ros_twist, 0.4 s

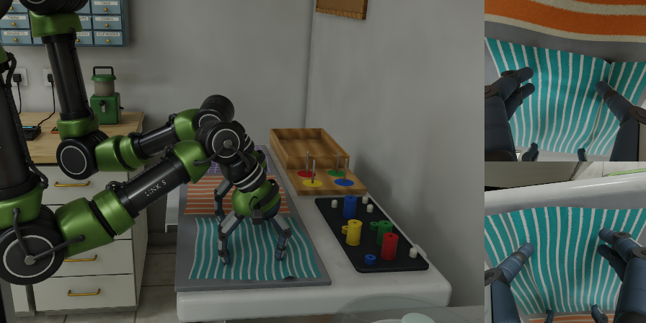R 477 -100 42, -2 0 -100, -100 2 2, 85, tips 0 -51 146, 12 51 147, -12 51 147. L 480 72 42, -2 0 -100, 100 -2 -2, 81, tips 0 50 146, 12 -49 147, -12 -48 147. Base. Camera 356 -886 513, 12 93 -34, 99 -12 2

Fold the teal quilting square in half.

right_twist: {linear: {x: 0.019, y: -0.002, z: -0.002}, angular: {x: 0.00, y: 0.00, z: 0.00}}
right_gripper: {position: 0.081}
right_thumb: {thumb_x: 0.000, thumb_y: 0.001, thumb_z: 0.000}
right_index: {index_x: 0.000, index_y: -0.003, index_z: -0.001}
right_middle: {middle_x: 0.000, middle_y: -0.002, middle_z: 0.000}
left_twist: {linear: {x: 0.034, y: 0.000, z: -0.002}, angular: {x: 0.00, y: 0.00, z: 0.00}}
left_gripper: {position: 0.067}
left_thumb: {thumb_x: 0.000, thumb_y: -0.022, thumb_z: -0.002}
left_index: {index_x: 0.000, index_y: 0.017, index_z: -0.001}
left_middle: {middle_x: 0.000, middle_y: 0.020, middle_z: -0.001}
cmd_vel: {linear: {x: 0.000, y: 0.000}, angular: {z: 0.000}}
